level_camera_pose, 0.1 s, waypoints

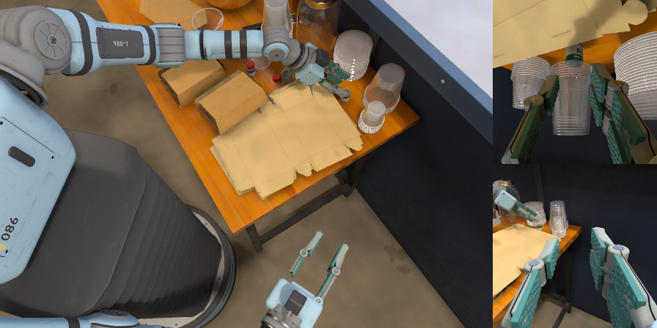R 82 668 108, 56 14 82, 83 0 -57, 36. L 167 788 548, 71 71 -2, 3 1 100, 36. Camera 860, -9 92 39, 100 10 0
R521667277556514582583500443036 L542697387571571498503501600036

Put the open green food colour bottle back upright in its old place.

R521667277556514582583500444036 L537691387571571497504501600036
